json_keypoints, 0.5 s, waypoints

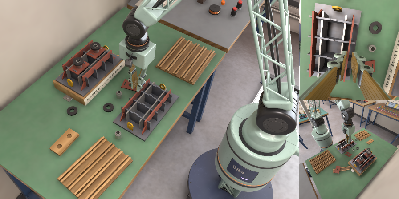R 157 -553 953, 1 -1 -100, 1 -100 1, 14. Base. Camera 878 -60 2001, -52 -31 -80, -54 84 3
{"arm": {"points": [156.9, -551.8, 1073.3, 157.4, -535.6, 953.2, 157.5, -569.6, 953.4]}, "base": [0.0, 0.0, 0.000]}

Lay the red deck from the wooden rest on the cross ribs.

{"arm": {"points": [75.1, -597.1, 1080.1, 72.3, -580.7, 960.1, 78.2, -614.2, 960.2]}, "base": [0.1, 0.0, 0.000]}
